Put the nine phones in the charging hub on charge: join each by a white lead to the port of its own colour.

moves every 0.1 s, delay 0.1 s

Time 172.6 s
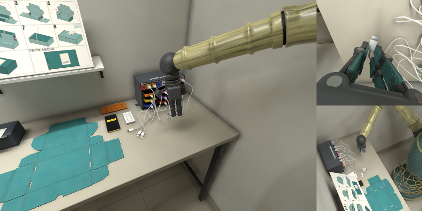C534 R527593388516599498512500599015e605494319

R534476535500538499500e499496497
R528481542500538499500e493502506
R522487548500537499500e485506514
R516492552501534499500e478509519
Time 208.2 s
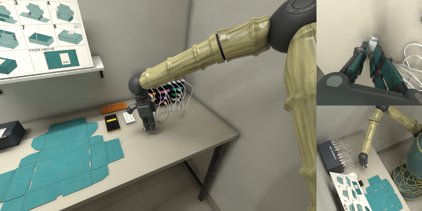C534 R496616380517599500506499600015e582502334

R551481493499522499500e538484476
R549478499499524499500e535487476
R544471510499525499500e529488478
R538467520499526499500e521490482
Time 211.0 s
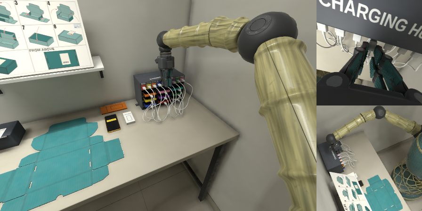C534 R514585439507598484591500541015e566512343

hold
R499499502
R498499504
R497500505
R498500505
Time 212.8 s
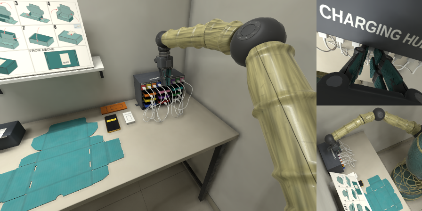C534 R513585442507598484591500541015e563514345

R499499500
R500499500
hold
hold
R500499500500500500510
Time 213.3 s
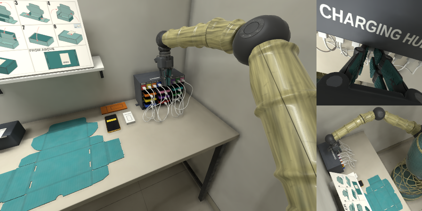C534 R513585442507599485591500541015e564514344

R500499500500500500507
hold
hold
R501496498
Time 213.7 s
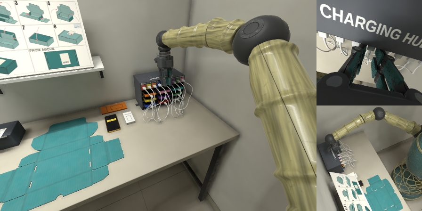C534 R513585442507599485591500541022e564514344

R502489494e507494496
R505484485
R511484474501500500500
R515479467502500501500
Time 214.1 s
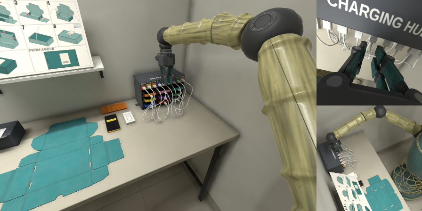C534 R516580435507599486591500541022e570507339

R516472465503500502500
R515466467505500503540e536467467
R513461469506500503540e534470466
R512459472505501503540e529473466
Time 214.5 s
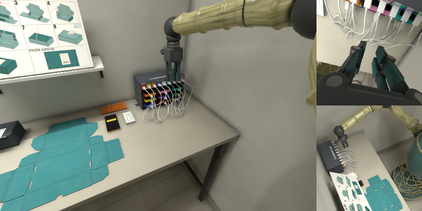C534 R522566421503600494591500541045e585492325

R512459474505500503540e525476468
R510465479504500502525e520481473
R507474484502500501500e513488481
R503485491
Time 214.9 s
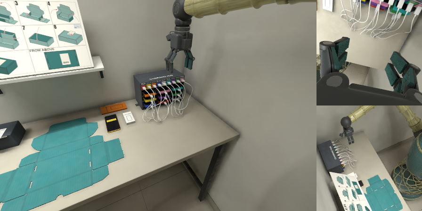C534 R527550411500600500591500541091e594483313

hold
R500499500500500500500
hold
hold
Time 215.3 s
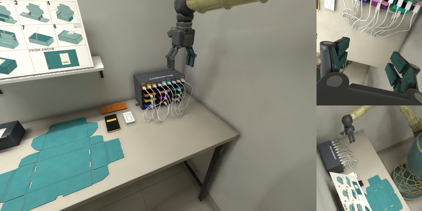C534 R527549410500600500591500541091e595483311

hold
hold
hold
hold
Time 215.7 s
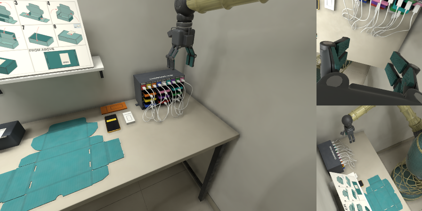C534 R527549410500600500591500541091e595483312

hold
hold
hold
hold
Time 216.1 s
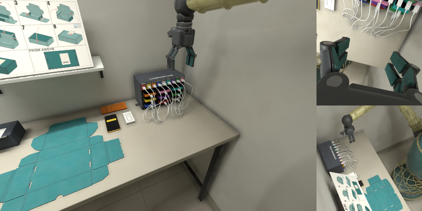C534 R527549410500600500591500541091e595483312

done
